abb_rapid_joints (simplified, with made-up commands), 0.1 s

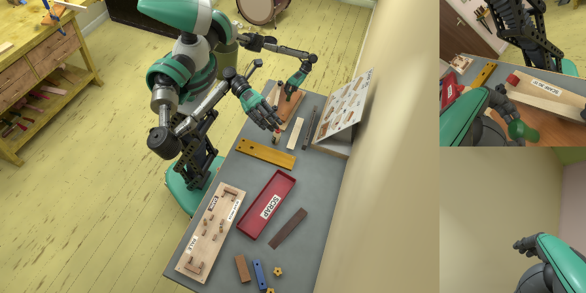R joints 83 66 -56 133 -163 104 -79, 479 -297 610, 81 -14 -57, 32 -71 63, 96, tips 15 -12 123, 21 106 124, 4 106 125, -13 107 122, -28 104 102. L joints 36 45 -25 57 81 -107 -123, 415 396 119, 0 0 -100, 49 87 0, 26, tips 15 -25 124, 23 -66 125, 6 -66 126, -10 -43 55, -22 -41 51. Torso joints 452. Base. Camera 593 -984 1375, -25 54 -81, 91 42 0
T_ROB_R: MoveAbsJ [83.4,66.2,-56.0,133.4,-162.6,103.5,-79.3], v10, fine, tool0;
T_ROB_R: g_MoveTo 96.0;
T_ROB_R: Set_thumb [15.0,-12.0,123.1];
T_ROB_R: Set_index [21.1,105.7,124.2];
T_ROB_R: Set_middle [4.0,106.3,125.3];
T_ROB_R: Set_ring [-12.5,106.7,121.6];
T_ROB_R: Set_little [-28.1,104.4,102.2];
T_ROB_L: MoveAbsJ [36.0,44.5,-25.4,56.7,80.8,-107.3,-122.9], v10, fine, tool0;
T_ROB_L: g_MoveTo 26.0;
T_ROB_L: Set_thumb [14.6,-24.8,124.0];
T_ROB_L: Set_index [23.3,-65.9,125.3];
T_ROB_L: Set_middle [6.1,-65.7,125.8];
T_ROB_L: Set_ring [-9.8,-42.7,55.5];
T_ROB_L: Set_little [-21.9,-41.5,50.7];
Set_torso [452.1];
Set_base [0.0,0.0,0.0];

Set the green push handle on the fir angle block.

T_ROB_R: MoveAbsJ [83.4,66.3,-56.0,133.6,-162.5,103.6,-79.3], v10, fine, tool0;
T_ROB_R: Set_thumb [14.9,-12.0,123.1];
T_ROB_R: Set_ring [-12.6,106.7,121.6];
T_ROB_L: MoveAbsJ [32.7,45.8,-22.1,59.9,82.6,-104.3,-115.8], v150, fine, tool0;
T_ROB_L: g_MoveTo 27.1;
T_ROB_L: Set_thumb [14.6,-23.7,124.0];
T_ROB_L: Set_index [23.3,-66.7,125.2];
T_ROB_L: Set_middle [6.1,-66.7,125.8];
T_ROB_L: Set_ring [-9.9,-42.9,55.2];
T_ROB_L: Set_little [-21.6,-41.5,50.8];
Set_base [0.0,0.1,0.0];
